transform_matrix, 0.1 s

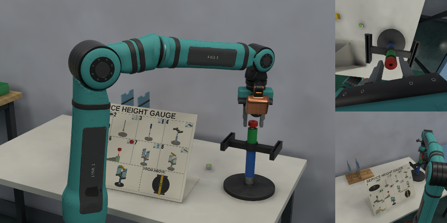R 526 -380 248, 0 1 -100, 32 -95 -1, 43. Camera -1015 -723 840, 87 37 -34, 39 -92 0
matrix: 0.948 0.319 0.000 0.526 0.319 -0.948 0.006 -0.380 0.002 -0.006 -1.000 0.248; gripper: 0.043

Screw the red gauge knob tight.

matrix: 0.627 0.779 0.001 0.526 0.779 -0.627 -0.001 -0.379 0.000 0.001 -1.000 0.248
